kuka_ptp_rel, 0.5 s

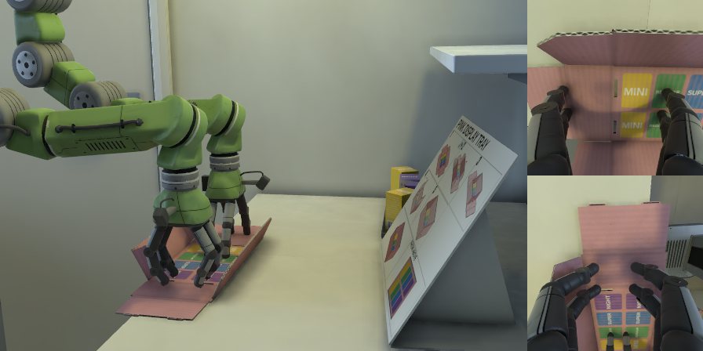R joints -7 -7 58 43 142 115 -30, 517 -143 33, 0 0 -100, -100 3 0, 44, tips 19 -30 146, 18 30 147, -18 29 147, -18 -30 146. L joints -13 -2 50 44 37 -112 138, 520 99 14, 1 0 -100, -2 -100 0, 126, tips 18 74 146, 18 -74 147, -18 -74 146, -18 75 146. Torso joints 756. Base. Camera 868 -1043 405, -23 95 -21, 97 23 -2

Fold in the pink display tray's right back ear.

R: PTP_REL {A1 5.99, A2 16.38, A3 -10.91, A4 -9.32, A5 2.87, A6 -5.58, A7 -3.09}
R: GRIP(44.1)
R: SET_middle({middle_x 0.0, middle_y 1.4, middle_z 0.0})
L: PTP_REL {A1 0.04, A2 -0.05, A3 0.03, A4 0.04, A5 0.02, A6 -0.01, A7 -0.03}
L: GRIP(117.6)
L: SET_ring({ring_x 0.0, ring_y -1.2, ring_z -0.3})
